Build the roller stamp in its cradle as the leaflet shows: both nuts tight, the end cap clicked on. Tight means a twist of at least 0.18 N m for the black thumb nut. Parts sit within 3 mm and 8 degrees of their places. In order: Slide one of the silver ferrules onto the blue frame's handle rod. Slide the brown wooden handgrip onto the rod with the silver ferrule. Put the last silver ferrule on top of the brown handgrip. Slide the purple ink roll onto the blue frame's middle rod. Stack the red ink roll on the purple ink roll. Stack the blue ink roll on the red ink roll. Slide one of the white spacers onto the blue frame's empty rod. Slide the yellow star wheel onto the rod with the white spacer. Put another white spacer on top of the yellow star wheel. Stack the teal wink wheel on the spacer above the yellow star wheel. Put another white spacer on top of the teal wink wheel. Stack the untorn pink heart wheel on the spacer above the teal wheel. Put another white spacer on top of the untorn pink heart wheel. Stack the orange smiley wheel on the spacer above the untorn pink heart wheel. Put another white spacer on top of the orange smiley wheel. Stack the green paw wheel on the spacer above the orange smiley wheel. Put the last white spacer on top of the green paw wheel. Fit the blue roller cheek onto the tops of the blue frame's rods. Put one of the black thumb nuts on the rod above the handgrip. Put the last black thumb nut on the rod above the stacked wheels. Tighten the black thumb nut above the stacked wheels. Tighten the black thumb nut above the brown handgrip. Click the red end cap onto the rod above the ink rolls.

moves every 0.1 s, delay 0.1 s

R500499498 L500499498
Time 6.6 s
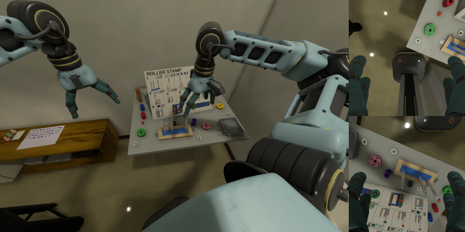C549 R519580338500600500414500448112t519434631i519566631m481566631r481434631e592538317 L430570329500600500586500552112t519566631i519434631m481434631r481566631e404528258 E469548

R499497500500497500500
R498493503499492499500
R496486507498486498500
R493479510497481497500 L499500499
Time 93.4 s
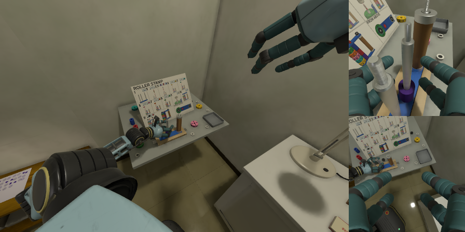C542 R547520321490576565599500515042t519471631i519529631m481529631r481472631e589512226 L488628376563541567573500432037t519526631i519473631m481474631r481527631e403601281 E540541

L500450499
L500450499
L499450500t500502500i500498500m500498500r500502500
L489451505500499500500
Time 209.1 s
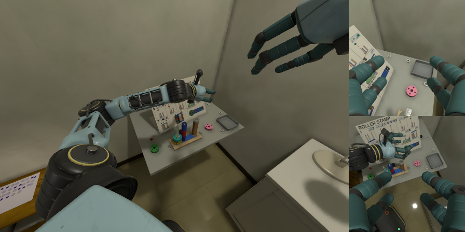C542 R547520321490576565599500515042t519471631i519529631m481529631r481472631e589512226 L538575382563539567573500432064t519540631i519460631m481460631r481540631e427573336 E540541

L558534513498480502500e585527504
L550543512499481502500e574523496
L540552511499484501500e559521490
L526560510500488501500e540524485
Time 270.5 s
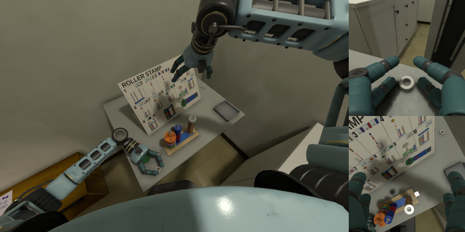C556 R513569349493590542599501515112t519434631i519567631m481566631r481434631e589528304 L478643280577534446442500418018t519516631i519482631m481474631r481525632e398607246 E491555

hold
Lr500497499
Lt500494498i500509497m500512498r500488497
Lt500486494i500521491m500524492r500476491
Lt500479489i500531482m500536484r500464482
Lt500484491i500525485r500467483
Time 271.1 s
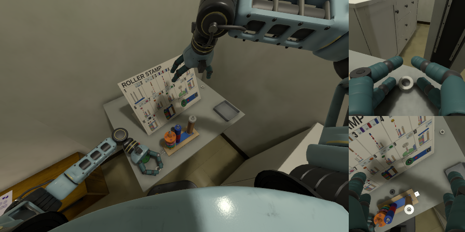C556 R513569349493590542599501515112t519434631i519567631m481566631r481434631e589528304 L478643280577534446442500418004t519511629i519490628m481479630r481521630e398607246 E491555

Lt500510504i500487505m500501502r500499502
L500502500t500511504i500486505m500501503
L500494500r500501503
L500486499m500502502e494494501
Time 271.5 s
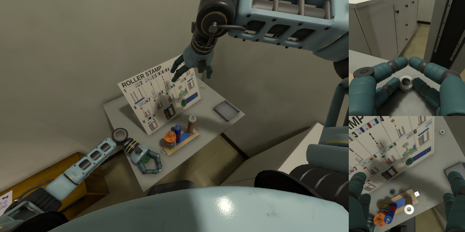C556 R513569349493590542599501515112t519434631i519567631m481566631r481434631e589528304 L478643280577534446442500418006t519513629i519490629m481482630r481517630e398607245 E491555

L501479499i500497501r500499501e492493501
L500478499r500498501
L500485499r500497500
L500492499t500499500i500501500m500503498
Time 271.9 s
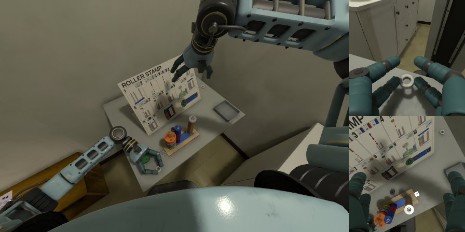C556 R513569348493591542599501515112t519434631i519567631m481566631r481434631e589528304 L479637280577535446443500418018t519517631i519483631m481482633r481519633e396606245 E491555

L500497499r500496498
hold
Lm500503498r500496498
Lm500504498r500496498
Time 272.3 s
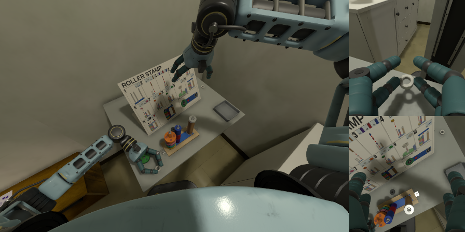C556 R513569348493591542599501515112t519434631i519567631m481566631r481434631e589528304 L478635280577534446443500418017t519516631i519483631m481482632r481518632e395605245 E491555

L501498500500499500500r500496498
L502487504500495500500
L503473509500490500500m500505498
L505458515500484500500m500505499r500495499
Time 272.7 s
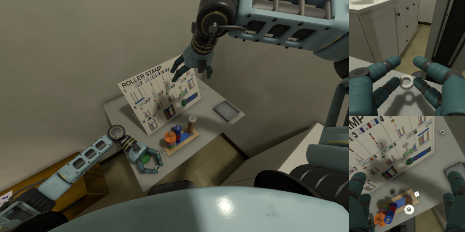C556 R513569348493591542599501515112t519434631i519567631m481566631r481434631e589528304 L479634280578534447444500417016t519516631i519484631m481482631r481518631e395605245 E491555

L507447520500481500500
L509441524500479499500m500505499r500495498
L510440527500479499500
L512443530500478499500m500506498r500495498
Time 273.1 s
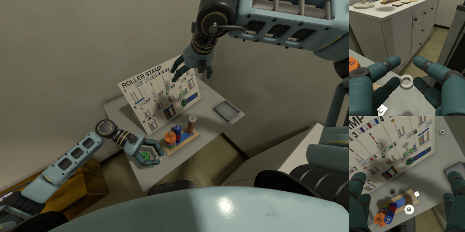C556 R513569348493591542599501515112t519434631i519567631m481566631r481434631e589528304 L481618287587535464462500408016t519516631i519484631m481482631r481518631e391601243 E491555

L515448533500477499500
L519461534500477499500
L522474533500477499500m500507498r500494498
L521487528500479499500
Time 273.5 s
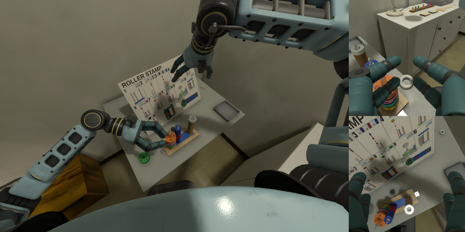C556 R513569348493591542599500515112t519434631i519567631m481566631r481434631e589528304 L486601299593535488487500401016t519516631i519484631m481482631r481517631e389599247 E491555

L517496521501483499500
L511500512501489499500
Lm500507498
hold
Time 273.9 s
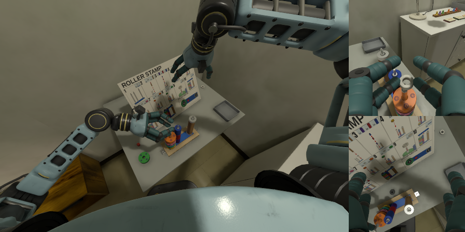C556 R513569348493591542599501515112t519434631i519567631m481566631r481434631e589528304 L492598307594535507507500400016t519516631i519484631m481482631r481517631e391600249 E491555

hold
Lm500508498r500493499
hold
hold
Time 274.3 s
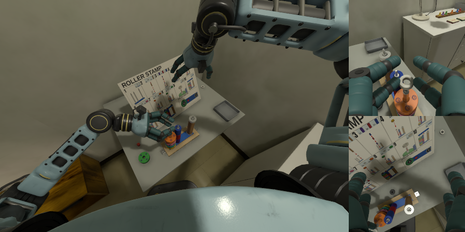C556 R513569348493591542599501515112t519434631i519567631m481566631r481434631e589528304 L493598308594534508509500400016t519516631i519484631m481483631r481517631e392601249 E491555

hold
L500500499
L500502499
L499507499m500508497r500492497
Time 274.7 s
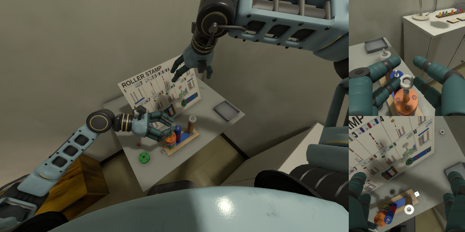C556 R513569348493591542599501515112t519434631i519567631m481566631r481434631e589528304 L493598308594534508509500400016t519516631i519484631m481483632r481518632e392601249 E491555

L498513499
L498518499
L499520499
L499521499m500509497r500492497
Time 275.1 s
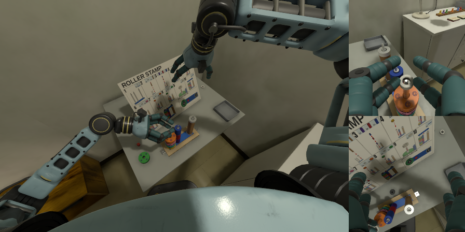C556 R513569348493591542599501515112t519434631i519567631m481566631r481434631e589528304 L492603308594534508509500400016t519516631i519484631m481483631r481517631e392601247 E491555

L500521499
L500522499
L500522499t500508500i500492500m500501497r500500497
L500515499m500500498r500501498
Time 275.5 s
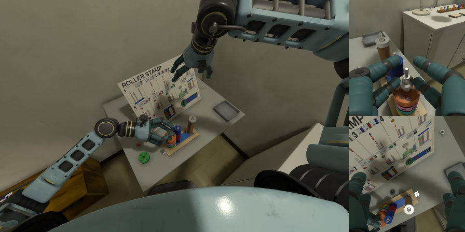C556 R513569348493591542599501515112t519434631i519567631m481566631r481434631e589528304 L492610308594534508509500400017t519516631i519484631m481483631r481517631e393603245 E491555

Lm500499498r500502498
Lm500498499r500502499
L500500499m500497499r500503499
Lm500496501r500504501
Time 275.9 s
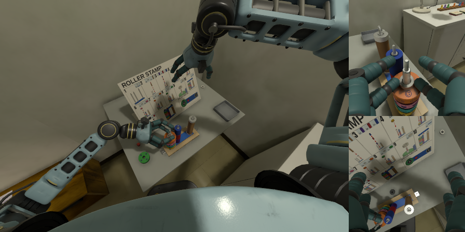C556 R513569348493591542599501515112t519434631i519567631m481566631r481434631e589528304 L492613308594534508509500400032t519524631i519476631m481481629r481520629e393604244 E491555

Lm500496502r500504502
hold
Lm500498501
hold
L498498499
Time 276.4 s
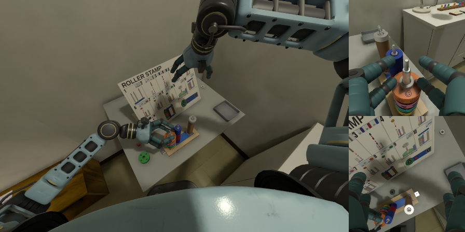C556 R513569348493591542599501515112t519434631i519567631m481566631r481434631e589528304 L492613308594534508509500400032t519524631i519476631m481477631r481524631e393604244 E491555

L490493498
L478490496t500508500i500492500m500492500r500508500
L464494491500499500500t500516500i500484500m500484500r500516500
L455504486500497500500
